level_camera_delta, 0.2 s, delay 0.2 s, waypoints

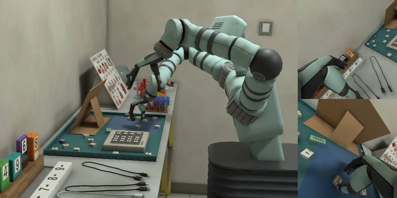R -35 567 2129, 0 100 0, -79 0 61, 34, tips 13 16 105, 18 63 106, 3 63 105. L -2 300 1536, 0 100 0, 100 0 -9, 81, tips 13 10 103, 18 -89 104, 3 -90 105. Base. Camera 616, 1 22 98, 100 -3 0

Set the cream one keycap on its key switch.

R500509499500499500501t500499500i500500500m500501499 L500500500500500500500 B500501500
